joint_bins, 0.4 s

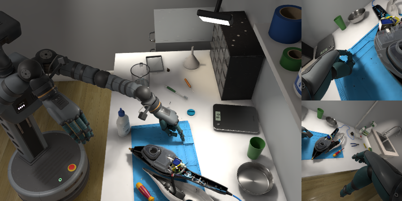R joints 124 14 -76 55 -100 100 -140, 526 -67 301, 0 0 -100, 100 0 0, 96, tips 15 -12 123, 21 106 124, 4 106 125, -13 107 122, -28 104 102. L joints 76 21 -40 46 31 -74 38, 676 244 19, 8 -12 -99, -91 -42 -2, 0, tips 33 -79 95, 29 -110 122, 5 -40 64, -10 -38 59, -22 -37 55. Torso joints 412. Camera 1066 -396 1027, -41 55 -73, 82 57 -3

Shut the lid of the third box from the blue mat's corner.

128 128 128 129 128 128 129 255 128 128 128 128 128 128 128 128 128 128 128 128 128 128 128 150 129 132 135 130 99 124 0 128 128 128 127 128 128 128 128 128 128 128 128 128 128 128 128
